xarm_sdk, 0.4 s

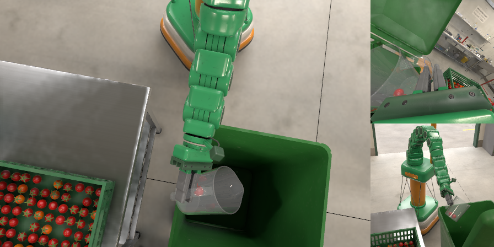R 659 706 271, 72 66 -24, 61 -43 66, 13. Camera 630 661 983, -10 -14 -98, -82 57 0
arm.set_servo_cartesian([659.4, 705.7, 271.0, 109.9, -45.2, 118.0])
arm.set_gripper_position(114)

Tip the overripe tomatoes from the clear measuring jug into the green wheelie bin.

arm.set_servo_cartesian([641.5, 718.9, 267.9, 103.0, -33.3, 123.1])
arm.set_gripper_position(1)
